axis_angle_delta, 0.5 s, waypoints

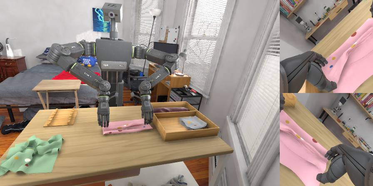R 532 -76 36, -1 -1 -100, 100 0 -1, 51, tips 13 8 104, 18 71 105, 3 71 105, -11 71 102, -23 73 92. L 535 150 37, 0 0 -100, -100 0 0, 56, tips 13 -5 104, 17 -74 105, 4 -74 105, -11 -74 102, -23 -72 92. Base. Camera 1227 -100 499, -89 27 -37, 25 96 8

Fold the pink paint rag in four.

right position: -0.9 0.0 5.3; rotation: 0.00 0.00 1.00 3.9; gripper: 5.1; thumb: 0.0 -0.1 0.0; index: 0.0 0.0 0.0; middle: 0.0 0.1 0.0; ring: 0.0 0.0 0.0; little: 0.0 0.0 0.0
left position: -0.5 -0.1 5.3; rotation: -0.02 0.01 -1.00 4.1; gripper: 5.6; thumb: 0.0 0.1 0.0; index: 0.0 -0.1 -0.1; middle: 0.0 0.0 0.0; ring: 0.0 0.0 0.0; little: 0.0 -0.2 -0.1
